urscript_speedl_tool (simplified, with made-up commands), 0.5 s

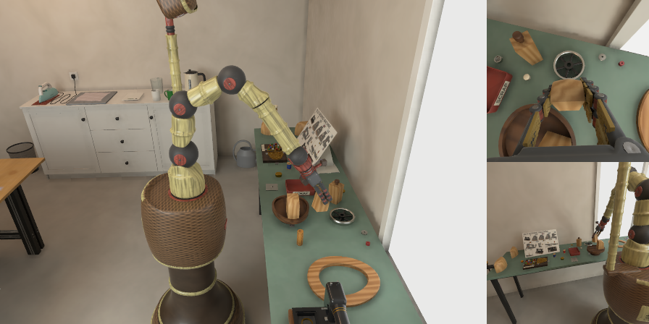R 343 924 1351, 48 86 17, 33 0 -94, 51. Base. Camera 1083, -1 48 88, 100 3 0

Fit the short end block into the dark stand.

speedl(in_tool([-0.012, -0.091, -0.023, 0.59, 0.09, -0.92]), a=5)
rq_move(182)
set_base([0.000, 0.000, 0.000])
